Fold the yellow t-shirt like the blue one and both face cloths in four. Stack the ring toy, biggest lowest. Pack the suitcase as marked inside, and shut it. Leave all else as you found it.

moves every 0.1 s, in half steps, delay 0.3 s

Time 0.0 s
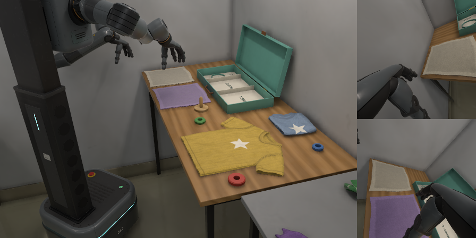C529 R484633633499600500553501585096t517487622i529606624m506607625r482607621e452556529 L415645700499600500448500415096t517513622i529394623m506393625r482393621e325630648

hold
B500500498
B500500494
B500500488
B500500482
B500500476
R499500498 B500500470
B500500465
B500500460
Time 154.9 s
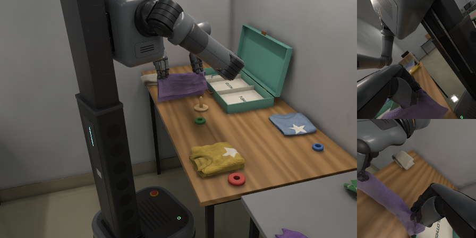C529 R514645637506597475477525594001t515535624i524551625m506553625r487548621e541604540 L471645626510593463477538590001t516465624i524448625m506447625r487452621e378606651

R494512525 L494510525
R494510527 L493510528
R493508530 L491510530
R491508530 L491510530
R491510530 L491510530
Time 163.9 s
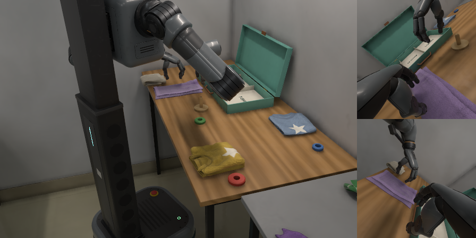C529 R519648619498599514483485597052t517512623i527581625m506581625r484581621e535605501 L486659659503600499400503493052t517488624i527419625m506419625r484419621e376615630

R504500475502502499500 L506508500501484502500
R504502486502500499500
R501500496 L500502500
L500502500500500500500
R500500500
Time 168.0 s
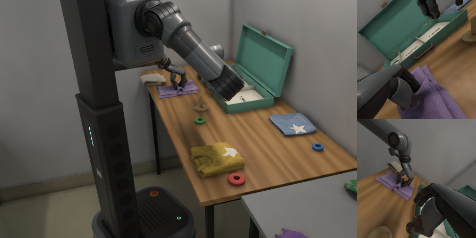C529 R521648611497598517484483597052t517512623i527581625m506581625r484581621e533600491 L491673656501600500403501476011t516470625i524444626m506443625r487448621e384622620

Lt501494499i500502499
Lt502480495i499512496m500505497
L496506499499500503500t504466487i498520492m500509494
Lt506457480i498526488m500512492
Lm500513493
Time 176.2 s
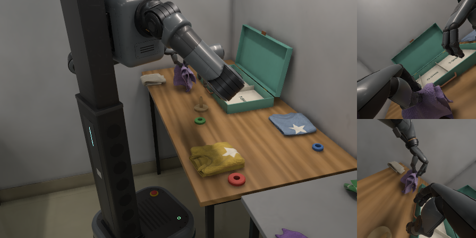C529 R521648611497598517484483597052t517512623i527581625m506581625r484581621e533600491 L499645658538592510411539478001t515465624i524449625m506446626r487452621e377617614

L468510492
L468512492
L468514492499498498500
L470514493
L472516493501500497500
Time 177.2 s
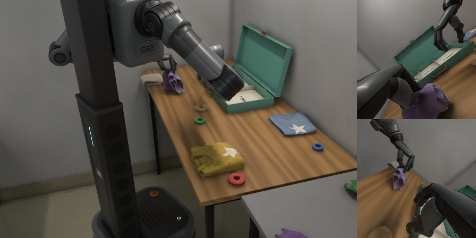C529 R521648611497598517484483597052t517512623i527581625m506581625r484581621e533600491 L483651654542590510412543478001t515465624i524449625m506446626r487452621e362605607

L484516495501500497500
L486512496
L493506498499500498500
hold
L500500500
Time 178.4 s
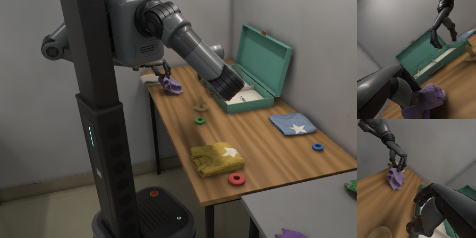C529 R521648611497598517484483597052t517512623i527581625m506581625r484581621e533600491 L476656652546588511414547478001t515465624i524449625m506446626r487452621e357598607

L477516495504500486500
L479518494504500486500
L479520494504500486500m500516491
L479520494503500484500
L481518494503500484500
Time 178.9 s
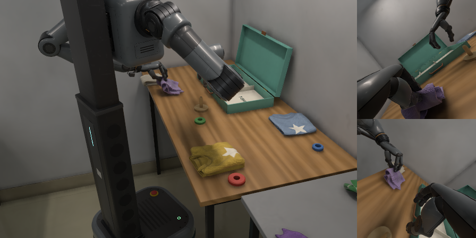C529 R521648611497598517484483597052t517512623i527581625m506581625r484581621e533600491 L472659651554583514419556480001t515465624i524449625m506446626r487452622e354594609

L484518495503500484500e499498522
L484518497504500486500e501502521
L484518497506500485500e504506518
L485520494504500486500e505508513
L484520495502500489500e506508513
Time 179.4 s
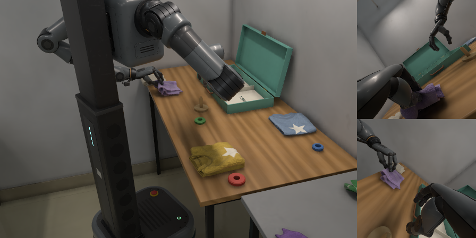C529 R521648611497598517484483597052t517512623i527581625m506581625r484581621e533600491 L467664650565574516428567482000t515464624i524449625m506446627r487452622e353592614

L484520495503500490500e505508509
L484520495502500493500e504508507
L489512498e504506505
L496504499e501500502
hold
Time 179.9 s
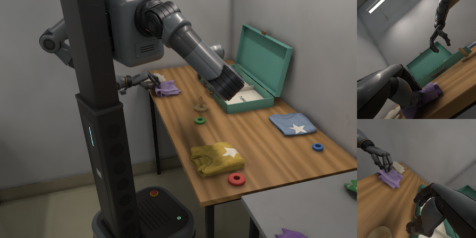C529 R521648611497598517484483597052t517512623i527581625m506581625r484581621e533600491 L463669649573565518437576484000t515464623i524448625m506446627r487451622e354593617

hold
L497500499500494500500
L494500496500490500500
L491500492502486499500
L491500492502484499500
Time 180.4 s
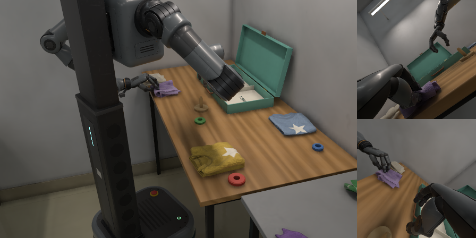C529 R521648611497598517484483597052t517512623i527581625m506581625r484581621e533600491 L462670649574564519438576484000t515464623i524448625m506446627r487451622e355594618

L490500491500484500500
L491500492500484500500
L492500494500484500500
L494498496500488500500m500517491
L497500497
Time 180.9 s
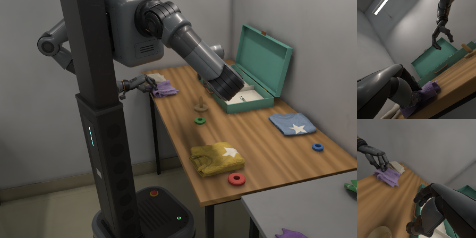C529 R521648611497598517484483597052t517512623i527581625m506581625r484581621e533600491 L459670647571564529440577476000t515464623i524449625m506446627r487451622e355594608

L497500499500498500500
hold
hold
L500498500t507463481i498525487m500516491
L499496498t505476490i499513494m500506495r499493501
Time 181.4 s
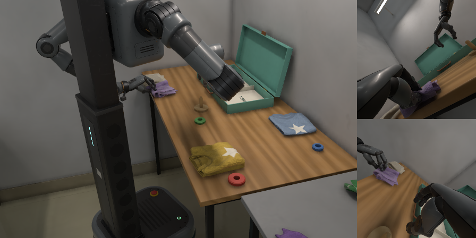C529 R521648611497598517484483597052t517512623i527581625m506581625r484581621e533600491 L458670646569564534442576472000t514464623i524449625m506446627r487451622e356594601

L497496499498500501500t503504499i501489500m500487499r498479502
L497496499499500503500t502522500i503473500m500477499r497471500
L497494499t502527500i502474499m500475498
L497494499499500503500t501523500i502478498r499490498
L496494499t500509500i501491499m500493499r499493498
L496494499
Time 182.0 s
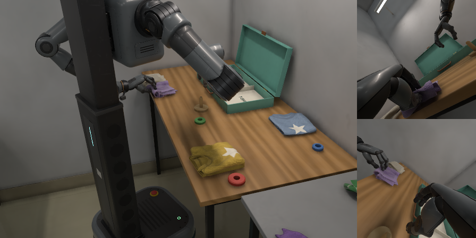C529 R521648611497598517484483597052t517512623i527581625m506581625r484581621e533600491 L457670646568565533441576471017t516469623i525438625m506434626r486432623e355593601

L497496499t500499500
L497496499499500503500t500499500r500499500
Li500501500
L500498500500500500500
L500500500
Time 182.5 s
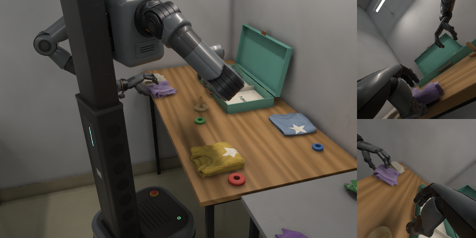C529 R521648611497598517484483597052t517512623i527581625m506581625r484581621e533600491 L457668646567566533441575471055t517489623i527417624m506417625r484418621e354591600

hold
Lt500502500i500497500m500498500r500497500
L497498499499506504500t500508500i501492500m500493500r499492500
L496494499496512508500t500507500m500493500
L492490503495516510500
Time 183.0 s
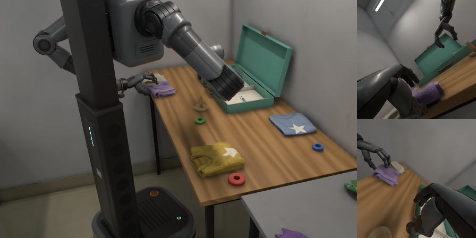C529 R521648611497598517484483597052t517512623i527581625m506581625r484581621e533600491 L456668645567567533440574470055t517489623i527418624m506417625r484418621e354590600

L492490503496518512500r500499500
L492488503496522512500
L495486504496524512500
L498484507498526511500
L499484511499528509500
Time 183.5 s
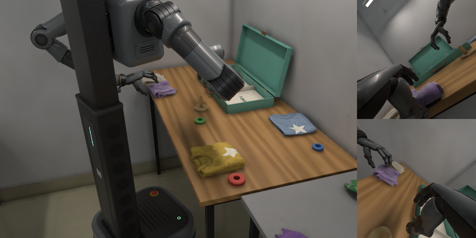C529 R521648611497598517484483597052t517512623i527581625m506581625r484581621e533600491 L455666645564573522430568477069t517496623i527410624m506410625r484410621e350585606

L499482511498530507500
L500480513498532507500
L499480515501530508500
L503478516501530508500
L517476520500526513500
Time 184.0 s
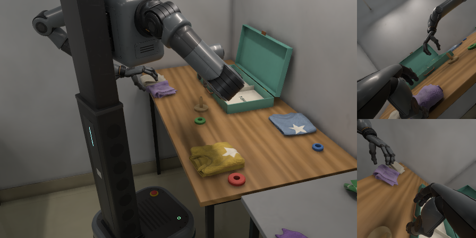C529 R521648611497598517484483597052t517512623i527581625m506581625r484581621e533600491 L454662647561579504421561495069t517496623i527410624m506410625r484410621e348576627

L534474524501520516500
L551472531503516516500
L562472534503516514500
L566474533503514514500
L558478529502512512500
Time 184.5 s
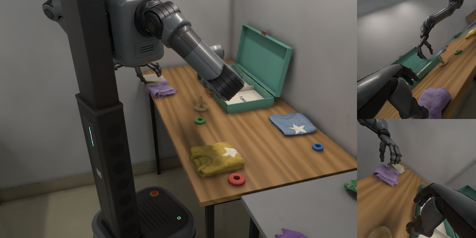C529 R521648611497598517484483597052t517512623i527581625m506581625r484581621e533600491 L459656652550586491415551515069t517496623i527410624m506410625r484410621e354564649

L536486518
L510496505501502502500
hold
hold
L500500500
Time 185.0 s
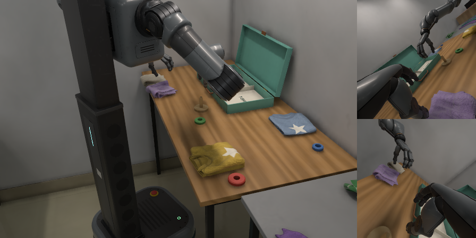C529 R522648611497598517484483597052t517512623i527581625m506581625r484581621e533600491 L472650659540591488413542525069t517496623i527410624m506410625r484410621e366560665

hold
Rt500499500i500501500
Rt500494501i501507501m500504500r500494498
Rt500485501i501513501m500512501r502477488
Rt500479499i502520499m500520500r503461465
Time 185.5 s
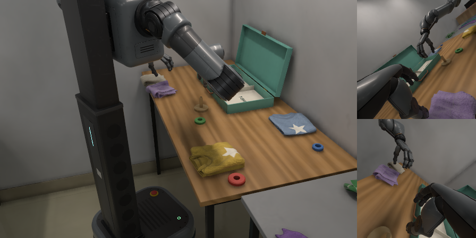C529 R521648611497598517484483597052t517512623i527581625m506581625r484581621e533600491 L472650658540591488413542525069t517496623i527410624m506410625r484410621e366560665

Rt500482497i502518497m500520499r502470456
Ri501511498m500514499r500485461
hold
Rm500502500r500500492
Rr500500497
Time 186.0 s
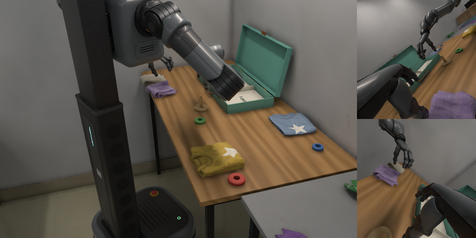C529 R521648611497598517484483597096t517490623i529604624m506603625r487541580e533600491 L472650658541591488413542525069t517496623i527410624m506410625r484410621e366560665

Rr500500499
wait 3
R506502481498506501500t500507502i500496501m500496500
R514504459498510501500m500495500
R516504448498512501500i499494501m500495500
R519504443497514499500t500503501i500498501m500499500
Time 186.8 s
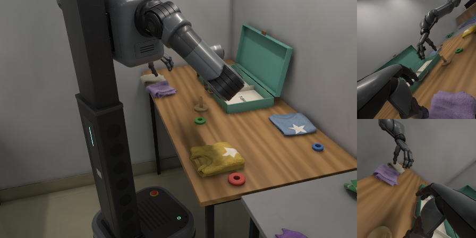C529 R521648611497598517484483597096t517488622i529606623m506607625r487540567e533600491 L472650658541591488413542525069t517496623i527410624m506410625r484410621e366560665

R519506437496514499500t500506502i500497501m500498501r500500499
R518506435496514499500t501500500i500499500m500497500r500499500
R519506430496516499500t500499500r500500501
R521506425496518499500r500500501
R522508421494518500500
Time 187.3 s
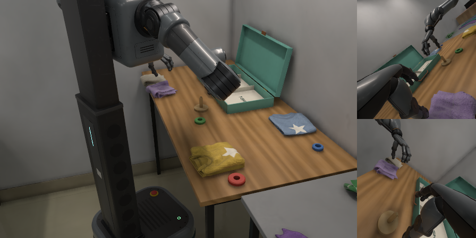C529 R526649597499599515495485599089t517496624i528600625m506602625r487540567e527593478 L472650658541591488413542525069t517496623i527410624m506410625r484410621e366560665

R521508419494518500500e469428453
R524510414494520500500e464424455
R523510412494522502500
R522510410494524502500
R522510404494526502500
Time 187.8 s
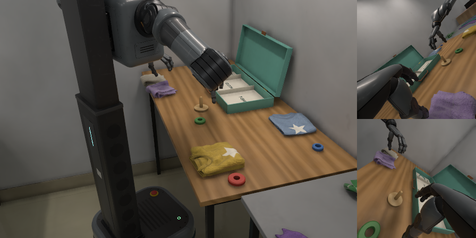C529 R531651577501599511512489599088t517494624i528599625m506599625r487540567e518577464 L472650658541591488413542525069t517496623i527410624m506410625r484410621e366560665

R522512402494528502500
R520512402494528500500
R517510418494524500500e430482481
R514508436494518500500e408522485
R512506443494516502500e382560494
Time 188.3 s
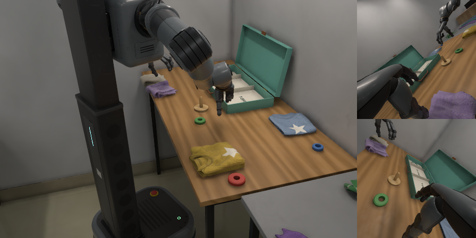C529 R537653552501600506534494594088t517495624i528599625m506599625r487540567e503560455 L472650658541591488413542525069t517496623i527410624m506410625r484410621e366560665

R509506440496516501500e369570506
R510506425496520501500e355580528
R512504409496524501500e354582550
R509504402496526501500e373572562
R506504401498526501500e399556564
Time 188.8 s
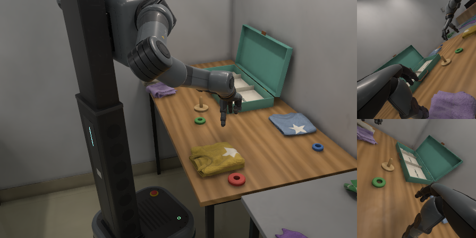C529 R541655533501600502551498586088t517495624i528599625m506599625r487540567e476567452 L472650658541591488413542525069t517496623i527410624m506410625r484410621e366560665

R503504402498526501500e424540557
R499504405498526501500e445526548
R499504405498526501500e458526544 L500500500
R498502412498524501500e467536547
R497502417498522501500e474542549
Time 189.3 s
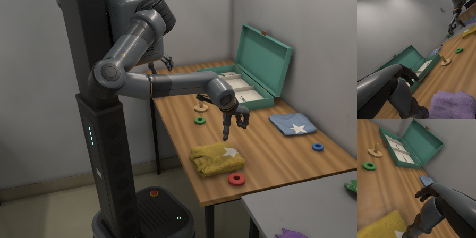C529 R543656507500600501569499572088t517495624i528599625m506599625r487540567e445583467 L472650658541591488413542525069t517496623i527410624m506410625r484410621e366560665

R495504422500520500500e484528535
R494508426500520500500
R493510430498520501500
R491512436498518501500
R490512440500518500500
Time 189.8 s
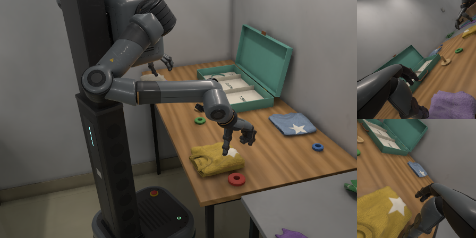C529 R541657484500600501583500556088t517495624i528599625m506599625r487540567e437592479 L472650658541591488413542525069t517496623i527410624m506410625r484410621e366560665

R491510448500516500500
R492510456497512499500
R496506476497506499500
R500502494500502500500
hold
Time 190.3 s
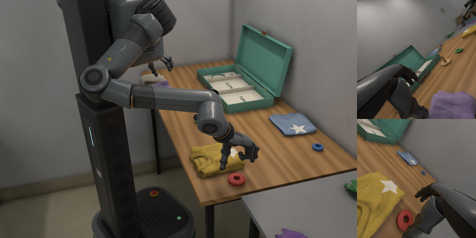C529 R539660467500600501591500540088t517495624i528599625m506599625r487540567e436591480 L472650658541591488413542525069t517496623i527410624m506410625r484410621e366560665

hold
R504526511500504500500t500502500i500497500m500496500
R507554521500508500500t500503500i500496500m500495500
R508566516i500496500
R504564505t500502499
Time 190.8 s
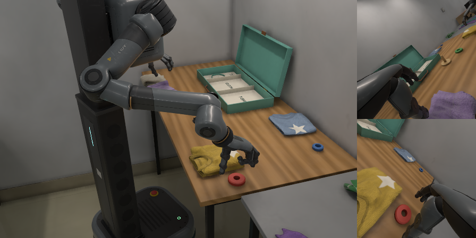C529 R538661464500600500593500537088t517495624i528599625m506599625r487540567e435592480 L472650658541591488413542525069t517496623i527410624m506410625r484410621e366560665

R500540500t500501500m500498500r500500499
Rt500514502i500493501m500492500r500500498
R500500500t500502500i500501500m500499500r500500499
Rt500511500i500496500m500496500r500500499
Rt500494498i500501499m500497500r500500501
